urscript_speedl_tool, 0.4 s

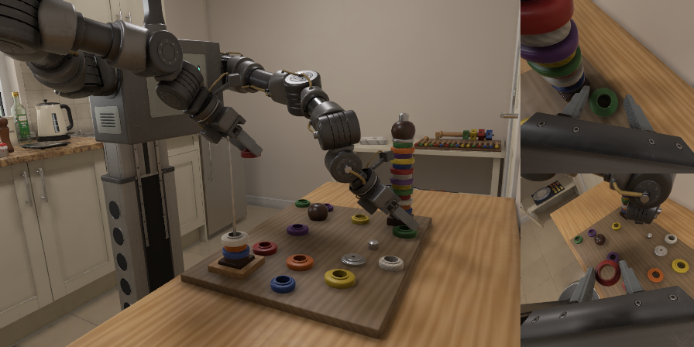R -30 134 842, 61 69 39, 54 0 -84, 44. L 325 321 850, 72 69 8, 11 0 -99, 62. Camera 379, -1 22 97, 100 5 0

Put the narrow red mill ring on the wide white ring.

speedl(in_tool([0.005, 0.118, -0.201, -0.02, 0.00, 0.02]), a=5) # right
rq_move(177) # right
speedl(in_tool([0.000, 0.000, 0.000, 0.00, 0.00, 0.00]), a=5) # left
rq_move(111) # left
